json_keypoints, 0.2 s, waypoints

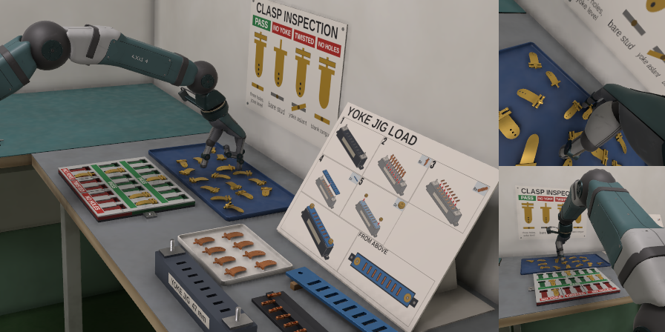R 343 -644 29, -7 17 -98, 38 -91 -19, 57, tips 15 -2 125, 15 96 125, 6 44 74. Base. Camera -1359 -509 672, 93 -11 -35, -10 -99 6
{"arm": {"points": [351.8, -665.4, 146.7, 328.3, -609.5, 36.2, 357.4, -679.2, 21.6], "thumb": [15.1, -2.3, 124.6], "index": [15.1, 95.7, 125.4], "middle": [6.4, 43.5, 73.8]}, "base": [0.0, 0.0, 0.000]}

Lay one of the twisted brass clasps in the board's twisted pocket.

{"arm": {"points": [361.0, -657.7, 148.1, 337.0, -602.1, 37.6, 366.6, -671.5, 23.0], "thumb": [15.4, -1.9, 124.4], "index": [14.6, 95.7, 125.8], "middle": [6.4, 44.0, 73.9]}}
